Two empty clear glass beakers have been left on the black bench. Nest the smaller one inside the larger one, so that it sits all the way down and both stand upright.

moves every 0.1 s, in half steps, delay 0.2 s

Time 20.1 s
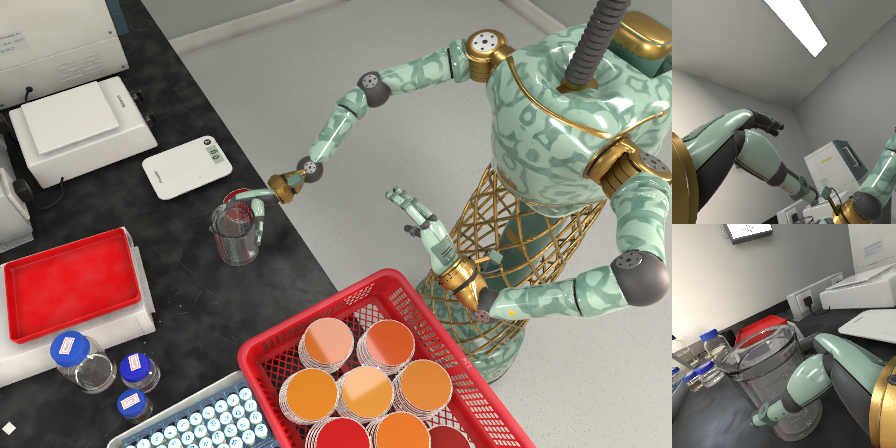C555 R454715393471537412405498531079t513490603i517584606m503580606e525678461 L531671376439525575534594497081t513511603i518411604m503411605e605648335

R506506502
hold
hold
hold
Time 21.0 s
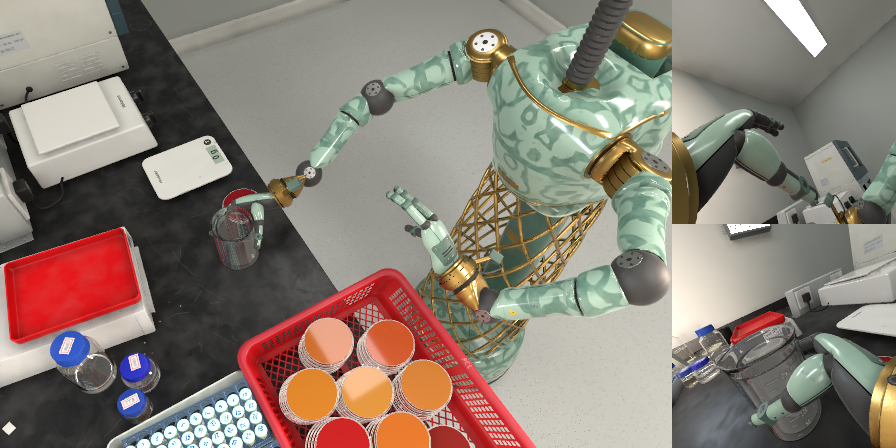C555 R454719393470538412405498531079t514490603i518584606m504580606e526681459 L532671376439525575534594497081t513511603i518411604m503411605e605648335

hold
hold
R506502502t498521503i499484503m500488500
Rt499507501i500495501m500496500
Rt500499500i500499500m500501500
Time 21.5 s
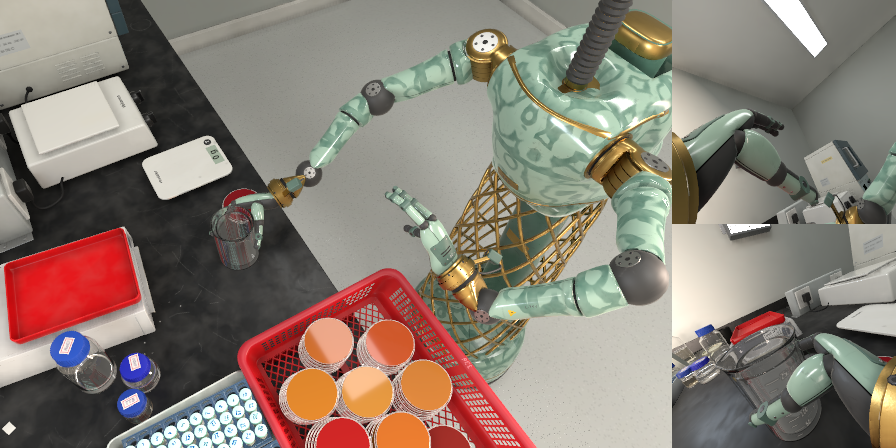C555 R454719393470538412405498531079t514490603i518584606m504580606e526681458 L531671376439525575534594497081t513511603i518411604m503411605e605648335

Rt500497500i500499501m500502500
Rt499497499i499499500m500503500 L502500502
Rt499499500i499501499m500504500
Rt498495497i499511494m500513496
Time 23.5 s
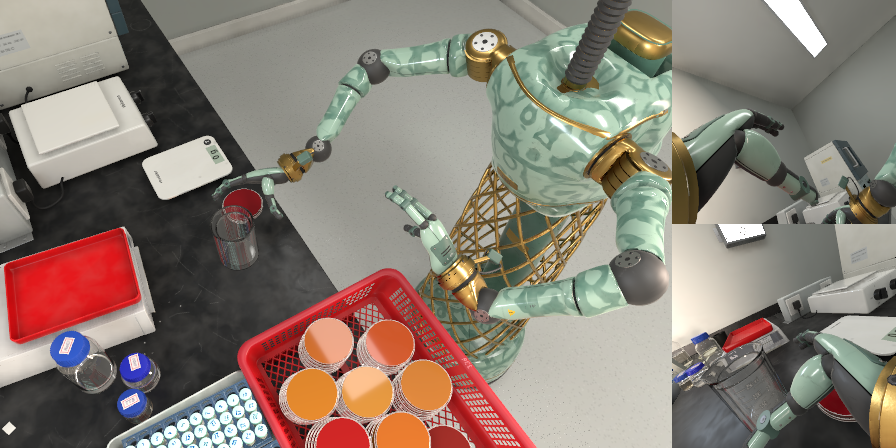C555 R460711410470538412405498531081t513469589i518610590m503611591e525674481 L531671376439525575534594496081t513511603i518411604m503411605e605648335

R516462536
R512470524
R508482512
hold
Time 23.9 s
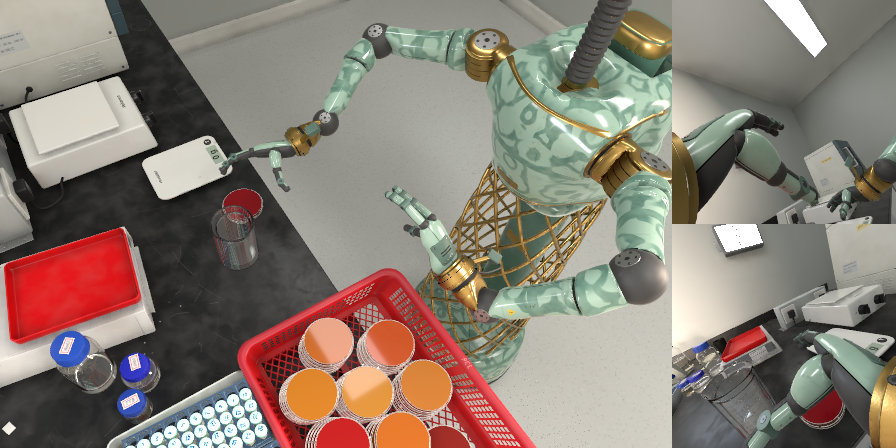C555 R463703418470538412405498531081t513469589i518610590m503611591e528668491 L531671376439525575534594497081t513511603i518411604m503411605e605648335

hold
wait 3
R504498498
hold
hold
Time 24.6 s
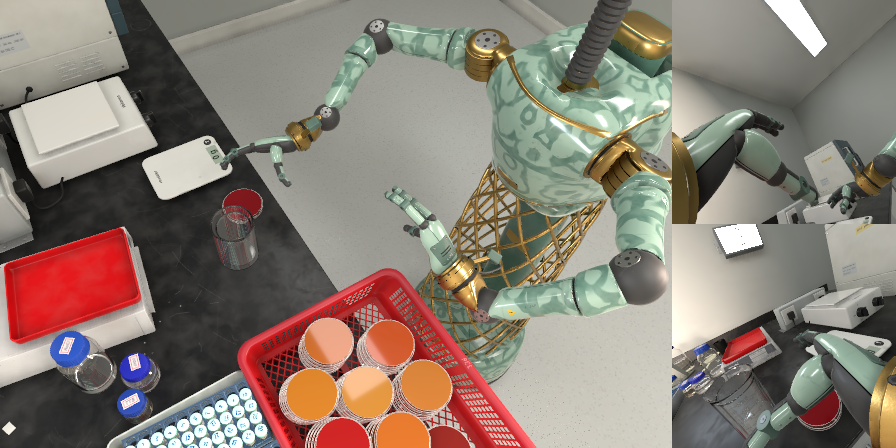C555 R463703418471538412405498531081t513469589i518610590m503611591e528668491 L531671376439525575534594497081t513511603i518411604m503411605e605648335

hold
hold
hold
hold
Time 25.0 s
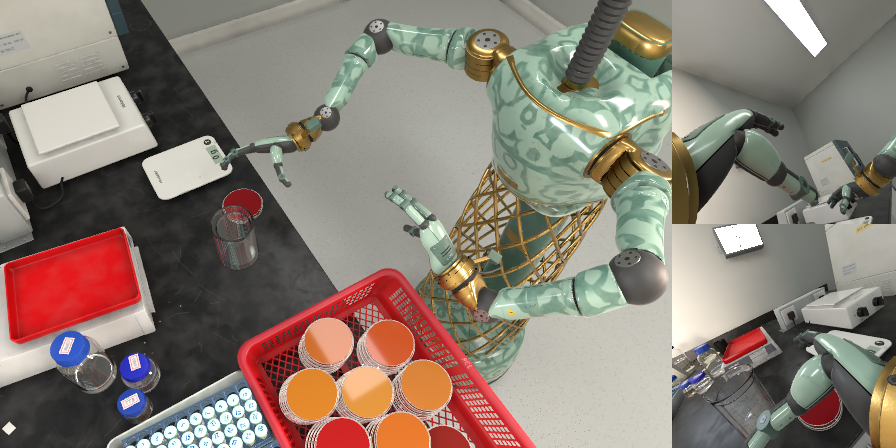C555 R463702418471538412405498531081t513469589i518610590m503611591e528668491 L531671376439525575534594497081t513511603i518411604m503411605e605648335

hold
hold
hold
hold
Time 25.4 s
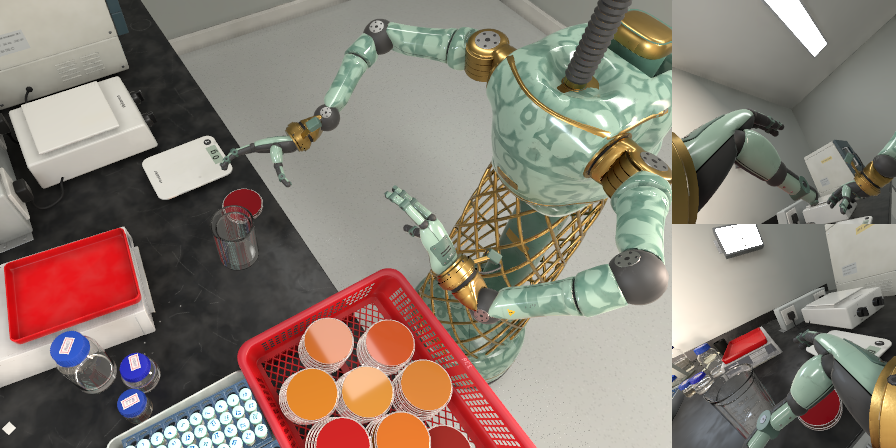C555 R463702418471538412405498531081t513469589i518610590m503611591e528668491 L531671376439525575534594497081t513511603i518411604m503411605e605648335

done
